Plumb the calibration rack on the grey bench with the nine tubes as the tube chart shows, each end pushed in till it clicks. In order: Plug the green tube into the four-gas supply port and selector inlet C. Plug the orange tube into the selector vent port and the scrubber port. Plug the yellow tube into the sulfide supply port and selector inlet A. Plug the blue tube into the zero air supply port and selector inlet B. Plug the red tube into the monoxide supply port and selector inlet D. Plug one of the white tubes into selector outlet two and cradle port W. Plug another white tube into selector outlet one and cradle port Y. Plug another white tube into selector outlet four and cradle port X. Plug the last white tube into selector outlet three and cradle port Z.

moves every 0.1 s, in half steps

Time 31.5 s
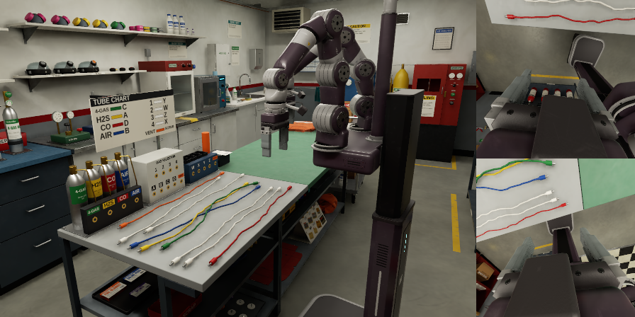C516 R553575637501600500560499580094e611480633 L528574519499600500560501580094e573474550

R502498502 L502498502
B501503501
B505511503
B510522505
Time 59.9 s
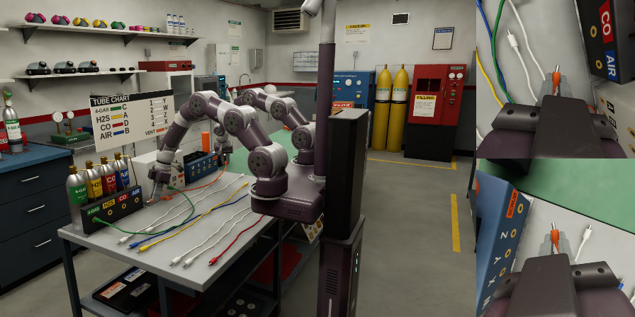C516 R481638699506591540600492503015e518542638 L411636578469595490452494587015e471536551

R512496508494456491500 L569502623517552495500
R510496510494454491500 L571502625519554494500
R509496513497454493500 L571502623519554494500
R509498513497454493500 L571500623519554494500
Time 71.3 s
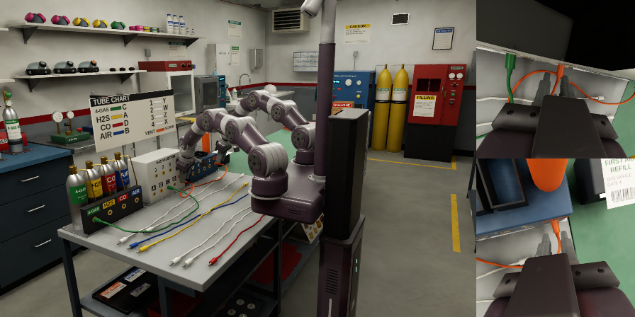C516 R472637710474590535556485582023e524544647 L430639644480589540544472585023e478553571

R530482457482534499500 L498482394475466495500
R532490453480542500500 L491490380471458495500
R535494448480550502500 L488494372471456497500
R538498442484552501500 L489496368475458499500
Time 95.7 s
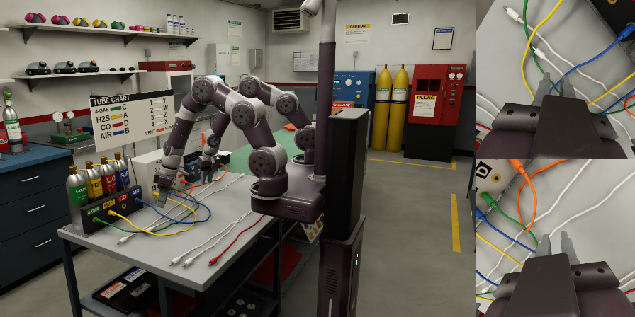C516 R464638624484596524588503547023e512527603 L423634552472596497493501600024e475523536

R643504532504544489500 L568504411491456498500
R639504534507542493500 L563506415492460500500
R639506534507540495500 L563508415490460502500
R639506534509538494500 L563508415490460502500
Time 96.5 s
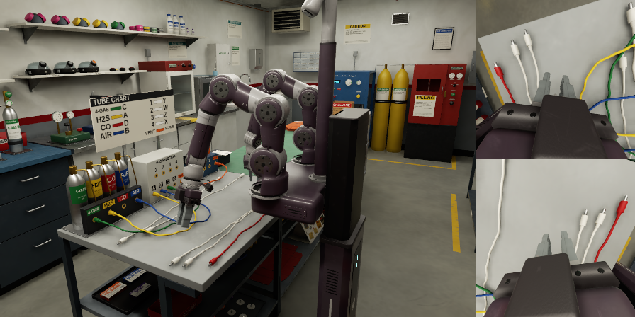C516 R521641638506593535600496492023e538521607 L449638516478593472440510579024e490522523

R639506534509538496500e558502513 L565508412491460504500e512498477
R633506533508536498500e560506513 L563510416491462504500e502498479
R628510532510536498500e532504510 L564514420491464504500e498504480
R608514522507534497500 L562518433493466503500
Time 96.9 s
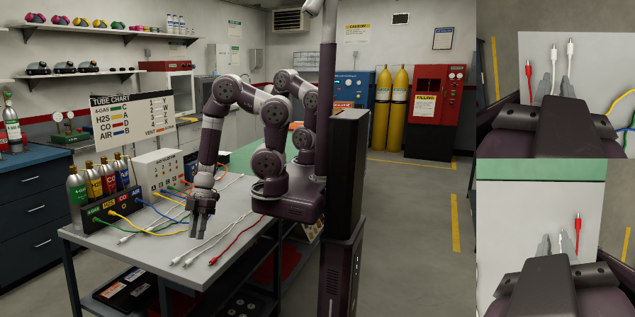C516 R545642644515592537595497469023e549522611 L461640500484591462422512562024e492522518

R582522513506528497500e511510514 L561522445494470501500e499518484
R558524505504522497500 L554524461494478501500
R536522499502514498500e500514510 L544522475496484501500e497518493
R518514499502508498500 L526514487
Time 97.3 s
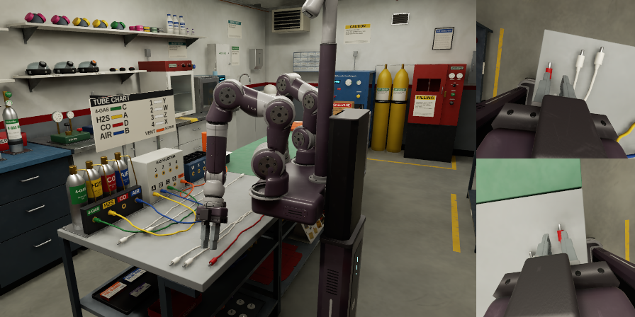C516 R559647645522591535589496454023e553526615 L473646492490590457412512547024e492526515

hold
hold
hold
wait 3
L500500498
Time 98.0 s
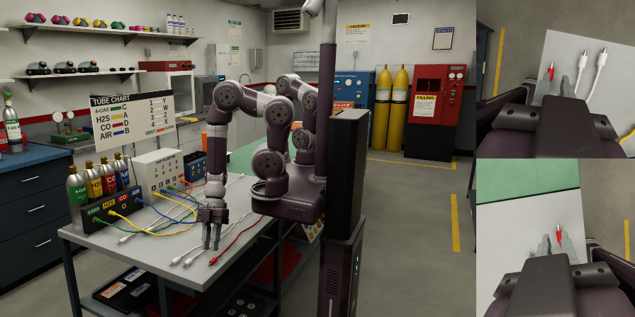C516 R559648645523590536588496453023e552527615 L473646491490590457412513546024e492526515

hold
hold
hold
R505508493 L510510490
R510516486498500500500 L517520482
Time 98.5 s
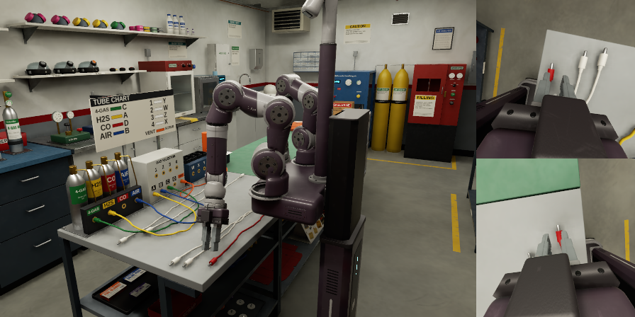C516 R559648645523590536588496453023e552527615 L474647490490590457412513546024e492527514

R508524488 L516528487
R505528495 L509528494
R500524500 L504524497
R500516500 L502516500e485514499
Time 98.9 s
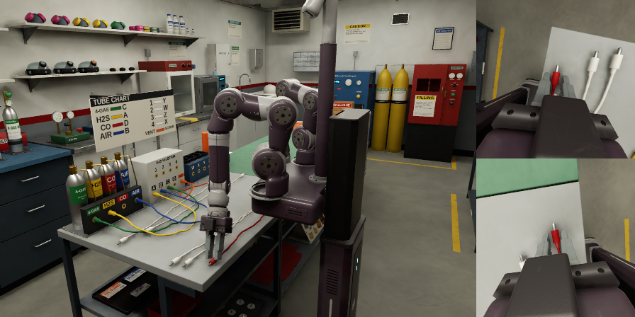C516 R560654643523591535588495453023e552532616 L476653488490590457412513546024e492533513

R500510500 L502510500
R500506498
R500502500 L500502500
hold
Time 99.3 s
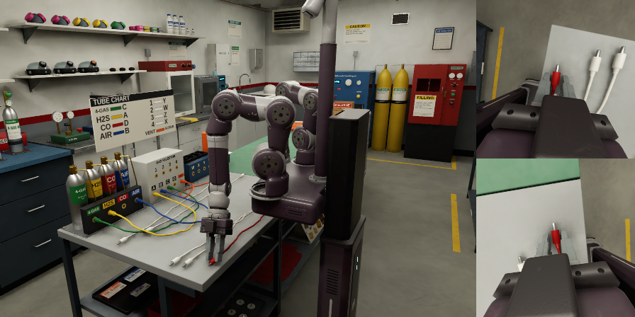C516 R560655643523591535588496453023e552534615 L476654488490590457412513546024e490534513

hold
R500500500500498500477 L500502500500500498477
hold
hold
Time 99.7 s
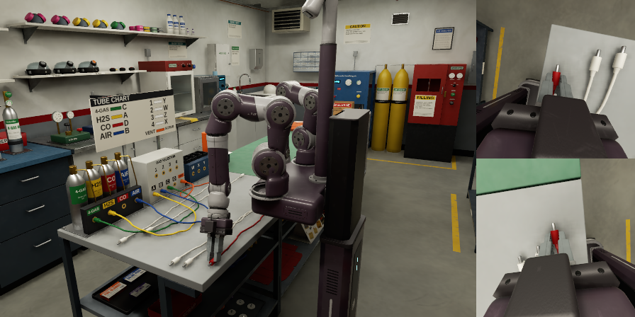C516 R560655643523591535589496454015e552534615 L476654488491590457412513546015e490534513

L500502498
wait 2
R492490502 L485492509503500504500
R482478503502500502500 L472480522506500509500
R465466509503496506500 L454466535506504511500
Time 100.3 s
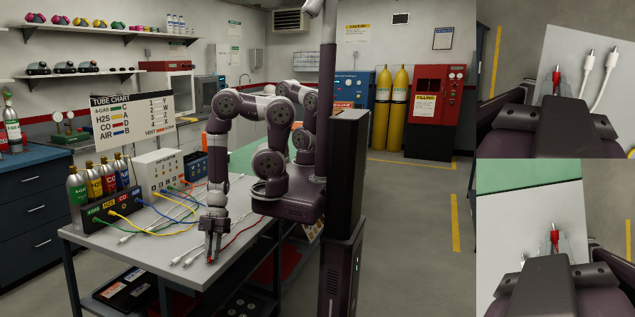C516 R558653643522591536589497454015e552532614 L473652491488590459412510547015e491532514

R450460514503492506500 L444458547506508509500
R430452520500486502500e491480496 L430452560505514507500e485458527
R417448522498482500500 L420450568505520505500
R401452517498476502500 L412454574505528503500
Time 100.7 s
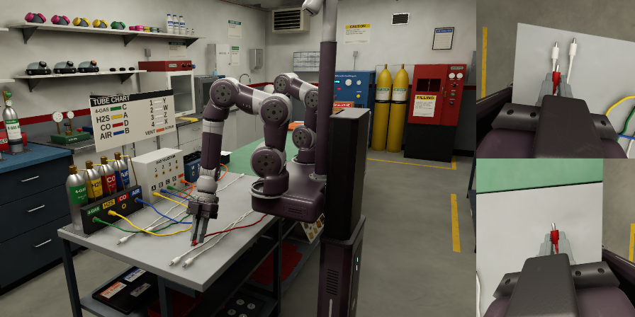C516 R545643647517591539593499462015e549524612 L459642502479591463416503555015e489523519

R391464507496470503500 L413462576506534501500
R377476495494462501500 L415472576506540499500
R367488485492456500500 L418482573505546495500
R363496478492452500500 L420490572503550493500
